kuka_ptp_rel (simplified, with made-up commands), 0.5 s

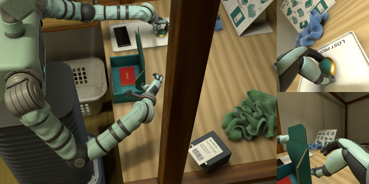R joints 24 21 -10 101 97 -62 19, 491 -56 973, -10 84 -53, 87 33 36, 48, tips 13 9 105, 18 70 105, 4 70 105. L joints 45 34 -19 56 37 -71 62, 641 383 817, 0 0 -100, -88 -47 0, 51, tips 13 -10 105, 18 -74 106, 3 -74 105. Torso joints 275. Base. Camera 309 -953 2082, 9 60 -79, 99 -17 -1

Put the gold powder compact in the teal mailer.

R: PTP_REL {A1 -0.08, A2 0.04, A3 0.02, A4 0.16, A5 -0.01, A6 0.00, A7 0.06}
R: GRIP(48.3)
L: PTP_REL {A1 -10.45, A2 5.31, A3 5.20, A4 30.75, A5 9.69, A6 -23.36, A7 11.02}
L: GRIP(35.9)
